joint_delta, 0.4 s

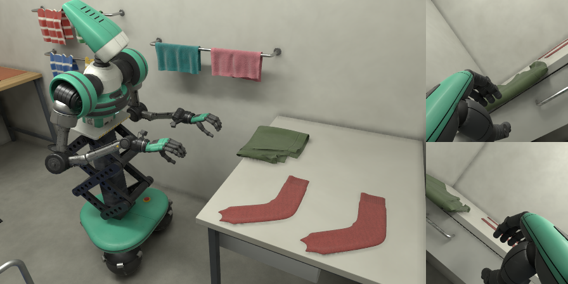R joints -5 21 -10 133 -3 -31 19, 514 -148 242, 68 14 -72, 70 16 70, 54, tips 15 12 124, 21 81 125, 4 82 125, -13 82 122, -28 84 109. L joints -3 9 -9 121 -18 -20 24, 554 160 214, 76 -7 -64, -64 5 -77, 41, tips 15 -19 124, 21 -75 126, 4 -75 125, -12 -76 122, -27 -78 109. Torso joints 183. Base. Camera 1115 -1149 976, -35 79 -50, 92 38 -4

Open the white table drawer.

R500500500499499500500501t500500500i500499500m500500500r500500500l500500500 L520378488396412592477501t500500500i500500500m500500500r500499500l500500500 B500500500
